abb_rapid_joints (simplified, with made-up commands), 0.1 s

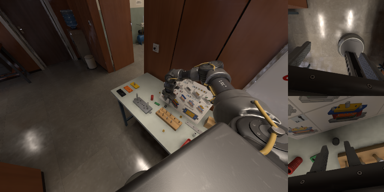R joints 81 50 -112 74 -62 -6 16, 533 -503 86, 3 -14 -99, -98 -19 -1, 37. L joints -28 138 30 105 -69 37 136, 466 429 469, 0 0 -100, 0 -100 0, 110. Torso joints 905. Base. Head -28 46. Camera 122 -38 752, 61 -33 -72, -47 -88 0
T_ROB_R: MoveAbsJ [80.7,49.6,-112.4,74.3,-61.8,-6.0,15.6], v10, fine, tool0;
T_ROB_R: g_MoveTo 37.1;
T_ROB_L: MoveAbsJ [-27.5,137.9,29.6,105.4,-69.5,37.3,136.4], v10, fine, tool0;
T_ROB_L: g_MoveTo 110.0;
Set_torso [904.8];
Set_base [0.0,0.0,0.0];
Set_head [-27.9,45.9];

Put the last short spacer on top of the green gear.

T_ROB_R: MoveAbsJ [78.7,47.8,-112.2,71.9,-60.5,-5.9,16.3], v100, fine, tool0;
T_ROB_L: MoveAbsJ [-27.7,138.0,29.6,105.2,-69.4,37.3,136.3], v10, fine, tool0;
